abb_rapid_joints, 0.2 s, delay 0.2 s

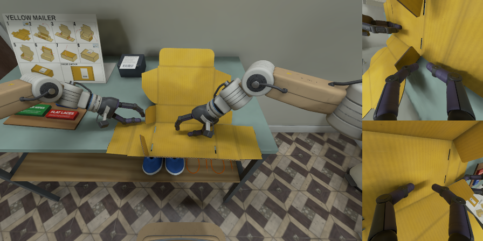R joints 78 18 -85 79 -55 2 63, 456 -14 31, 8 57 -82, 10 81 58, 37, tips 0 -26 145, 0 28 147. L joints 77 39 -92 68 -38 32 48, 514 161 41, 15 -78 -61, -11 60 -79, 15, tips 0 16 146, 0 -16 147. Torso joints 452. Base. Head 0 50. Camera 102 1 516, 64 0 -77, 0 -100 0
T_ROB_R: MoveAbsJ [78.0,18.4,-85.4,78.5,-55.3,2.0,62.9], vmax, fine, tool0;
T_ROB_R: g_MoveTo 36.8;
T_ROB_R: Set_thumb [0.0,-25.8,144.8];
T_ROB_R: Set_index [0.0,27.6,146.8];
T_ROB_L: MoveAbsJ [76.7,38.7,-92.0,67.9,-38.2,32.4,47.6], vmax, fine, tool0;
T_ROB_L: g_MoveTo 15.2;
T_ROB_L: Set_thumb [0.0,16.0,146.1];
T_ROB_L: Set_index [0.0,-15.8,146.7];
Set_torso [451.6];
Set_base [0.0,0.0,0.0];
Set_head [-0.1,50.0];

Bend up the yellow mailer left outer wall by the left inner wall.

T_ROB_R: MoveAbsJ [77.1,18.4,-85.9,78.0,-54.8,1.9,62.2], vmax, fine, tool0;
T_ROB_R: g_MoveTo 60.6;
T_ROB_R: Set_thumb [0.0,-49.0,147.9];
T_ROB_R: Set_index [0.0,26.9,146.7];
T_ROB_L: MoveAbsJ [68.1,58.8,-87.7,89.2,-28.4,30.4,50.7], vmax, fine, tool0;
T_ROB_L: g_MoveTo 22.7;
T_ROB_L: Set_thumb [0.0,20.6,146.1];
T_ROB_L: Set_index [0.0,-20.0,146.7];
Set_base [0.1,0.0,0.0];
